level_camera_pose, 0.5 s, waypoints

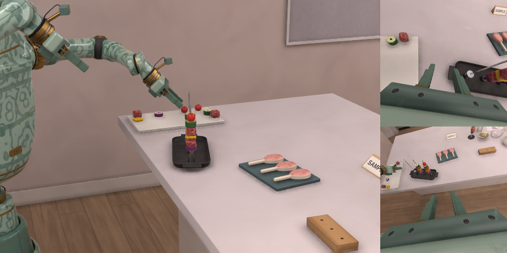R -293 343 1559, 66 70 27, 39 0 -92, 34. L -47 604 2096, 71 71 2, 3 0 -100, 43. Base. Camera 734, 0 32 95, 100 1 0
R427586640566570527539500408034 L488651774571571502503500400043 B500500500

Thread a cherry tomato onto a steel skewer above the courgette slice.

L491661821571570502503500400043
